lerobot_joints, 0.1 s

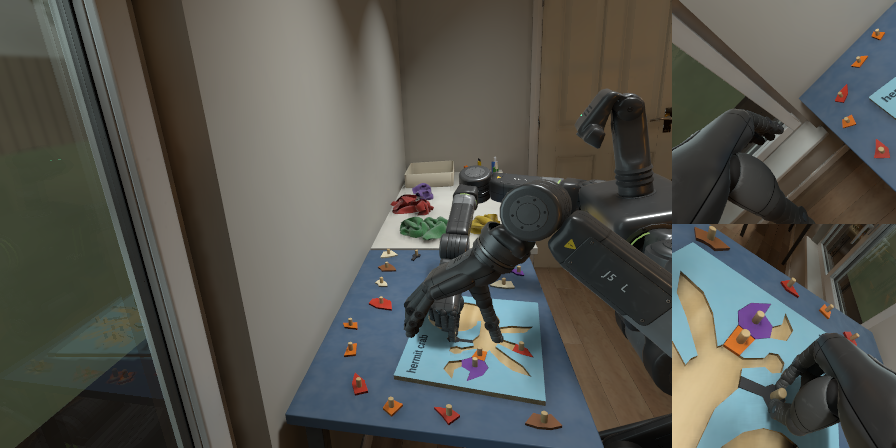R joints 107 25 -111 108 87 -33 8, 433 48 27, -2 4 -100, 24 97 3, 4, tips 15 32 124, 16 57 126, 6 45 63, -10 43 56, -22 42 51. L joints 103 87 -55 110 95 -90 13, 420 420 282, 0 0 -100, -98 19 0, 96, tips 15 12 123, 21 -106 124, 4 -106 125, -13 -107 122, -28 -104 102. Torso joints 175. Base. Camera 407 981 639, 29 -91 -30, -96 -27 -11
{"right_j1.pos": 107.1, "right_j2.pos": 25.2, "right_j3.pos": -110.6, "right_j4.pos": 108.0, "right_j5.pos": 86.9, "right_j6.pos": -32.6, "right_j7.pos": 8.1, "right_grip.pos": 5, "right_thumb_x.pos": 15.4, "right_thumb_y.pos": 31.8, "right_thumb_z.pos": 124.0, "right_index_x.pos": 16.0, "right_index_y.pos": 57.3, "right_index_z.pos": 125.6, "right_middle_x.pos": 6.3, "right_middle_y.pos": 45.0, "right_middle_z.pos": 63.1, "right_ring_x.pos": -10.4, "right_ring_y.pos": 43.1, "right_ring_z.pos": 55.8, "right_little_x.pos": -22.0, "right_little_y.pos": 42.1, "right_little_z.pos": 51.0, "left_j1.pos": 103.1, "left_j2.pos": 86.6, "left_j3.pos": -55.0, "left_j4.pos": 109.6, "left_j5.pos": 94.9, "left_j6.pos": -89.7, "left_j7.pos": 13.4, "left_grip.pos": 100, "left_thumb_x.pos": 15.1, "left_thumb_y.pos": 12.0, "left_thumb_z.pos": 123.1, "left_index_x.pos": 21.1, "left_index_y.pos": -105.7, "left_index_z.pos": 124.2, "left_middle_x.pos": 4.0, "left_middle_y.pos": -106.2, "left_middle_z.pos": 125.3, "left_ring_x.pos": -12.5, "left_ring_y.pos": -106.9, "left_ring_z.pos": 121.5, "left_little_x.pos": -28.1, "left_little_y.pos": -104.4, "left_little_z.pos": 102.2, "t1.pos": 175.2, "forward.pos": 0.0, "left.pos": 0.0, "turn_left.pos": 0.0}

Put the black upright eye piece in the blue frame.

{"right_j1.pos": 107.4, "right_j2.pos": 25.2, "right_j3.pos": -110.3, "right_j4.pos": 108.1, "right_j5.pos": 87.3, "right_j6.pos": -33.0, "right_j7.pos": 8.1, "right_grip.pos": 12, "right_thumb_x.pos": 15.4, "right_thumb_y.pos": 25.8, "right_thumb_z.pos": 124.0, "right_index_x.pos": 15.0, "right_index_y.pos": 64.3, "right_index_z.pos": 125.6, "right_middle_x.pos": 6.3, "right_middle_y.pos": 45.0, "right_middle_z.pos": 65.1, "right_ring_x.pos": -10.4, "right_ring_y.pos": 42.1, "right_ring_z.pos": 56.8, "right_little_x.pos": -22.0, "right_little_y.pos": 41.1, "right_little_z.pos": 52.0, "left_j1.pos": 103.1, "left_j2.pos": 86.6, "left_j3.pos": -55.0, "left_j4.pos": 109.6, "left_j5.pos": 94.9, "left_j6.pos": -89.7, "left_j7.pos": 13.4, "left_grip.pos": 100, "left_thumb_x.pos": 15.1, "left_thumb_y.pos": 12.0, "left_thumb_z.pos": 123.1, "left_index_x.pos": 21.1, "left_index_y.pos": -105.7, "left_index_z.pos": 124.2, "left_middle_x.pos": 4.0, "left_middle_y.pos": -106.2, "left_middle_z.pos": 125.3, "left_ring_x.pos": -12.5, "left_ring_y.pos": -106.9, "left_ring_z.pos": 121.5, "left_little_x.pos": -28.1, "left_little_y.pos": -104.4, "left_little_z.pos": 102.2, "t1.pos": 175.2, "forward.pos": -0.1, "left.pos": -0.2, "turn_left.pos": 0.0}
